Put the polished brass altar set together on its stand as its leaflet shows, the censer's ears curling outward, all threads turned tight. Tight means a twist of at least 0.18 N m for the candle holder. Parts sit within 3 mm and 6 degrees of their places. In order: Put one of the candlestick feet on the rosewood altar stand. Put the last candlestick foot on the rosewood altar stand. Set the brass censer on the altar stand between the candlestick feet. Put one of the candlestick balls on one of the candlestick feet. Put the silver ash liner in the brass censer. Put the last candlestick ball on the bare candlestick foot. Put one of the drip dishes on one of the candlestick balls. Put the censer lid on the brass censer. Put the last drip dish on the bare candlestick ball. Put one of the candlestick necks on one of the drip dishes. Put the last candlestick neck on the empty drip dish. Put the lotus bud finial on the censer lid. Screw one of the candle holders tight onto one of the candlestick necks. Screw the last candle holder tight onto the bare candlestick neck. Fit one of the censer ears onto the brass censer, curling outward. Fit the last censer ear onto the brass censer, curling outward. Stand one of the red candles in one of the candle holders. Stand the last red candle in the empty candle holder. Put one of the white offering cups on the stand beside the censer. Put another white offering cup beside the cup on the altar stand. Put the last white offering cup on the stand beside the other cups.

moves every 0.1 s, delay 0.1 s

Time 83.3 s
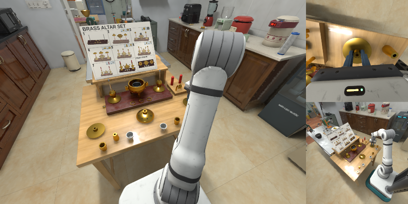C543 R562633395499600501559501419022e538527318 E477543

hold
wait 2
R500490500500499500500
R500478500500497500500
R498463501500491499500
R495452503500485500500
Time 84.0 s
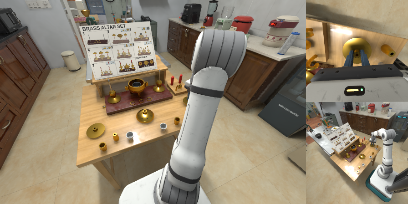C543 R562627395499600501562501422021e537525315 E477543

R490447506500480500500
R485448509500478500500
R478452513500476500500
R472456517500475500500
R465463521500474500500
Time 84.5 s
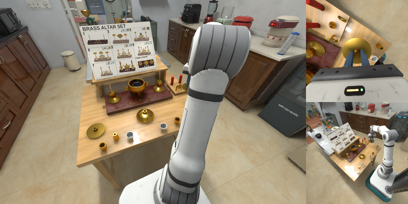C543 R555602398500600501585501448021e533523310 E477543

R460470524500474500500
R457478527499475500500
R455484528500476500500
R453487528500476501500
R453488527500476501500
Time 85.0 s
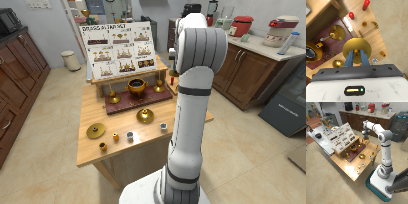C543 R531586413500600500600500498021e525527321 E477543

R456491527500477500500
R461496524501479500500
R474503516501484501500
R487508508500490501500
R496506503
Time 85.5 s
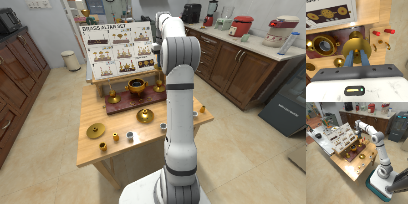C543 R512585424499600500594500534021e519533332 E477543

R499502501500499500500
hold
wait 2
R501500499
R501502499
R501504499
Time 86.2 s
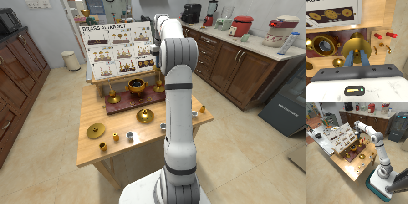C543 R511586424499600500593501536021e519534332 E477543

R501504500
R500504500
R500504500
R500504500
R500504499
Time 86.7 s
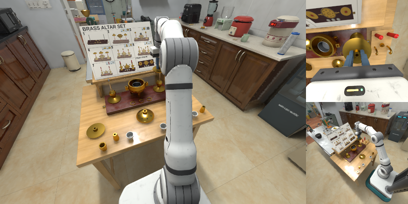C543 R511589424499600500593501536021e519534332 E477543

R500504499
hold
hold
hold
R500507500
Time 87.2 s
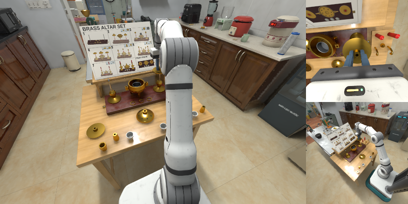C543 R511590424499600500593501536021e519533332 E477543

R500516500
R500523500
R500526500
R500526500
R500522500
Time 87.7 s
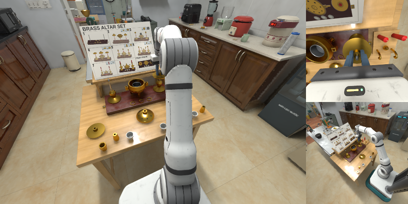C543 R511601424499600500593501536021e519534332 E477543

R500516499
R500512499501500500515
R500507499
R500502500500500500500
hold
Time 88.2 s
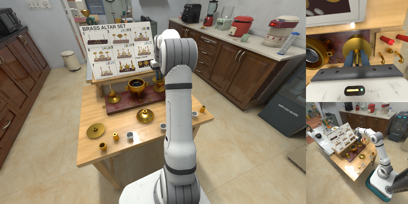C543 R511608424499600501593500536026e519534333 E477543

hold
hold
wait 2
R500491500
R500483499
R500480493
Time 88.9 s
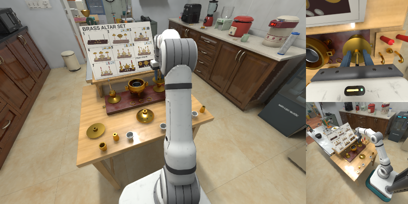C543 R511607424499600500593500536036e519534333 E477543

R500483484
R499490469
R498496456500500500503
R498502449
R498505448
